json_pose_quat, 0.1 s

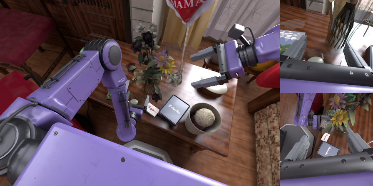R 437 -61 731, -11 74 -67, 97 23 9, 94. L 423 139 442, 97 8 -24, 8 -100 -1, 94. Camera 111 21 1098, 45 15 -88, 33 -95 0
{"right": {"position": [0.437, -0.061, 0.731], "rotation": [0.291, -0.553, -0.727, -0.285], "gripper": 0.094}, "left": {"position": [0.423, 0.139, 0.442], "rotation": [0.028, -0.787, -0.026, -0.615], "gripper": 0.094}}

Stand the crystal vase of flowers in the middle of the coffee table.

{"left": {"position": [0.439, 0.105, 0.439], "rotation": [-0.009, -0.759, 0.014, -0.650]}}
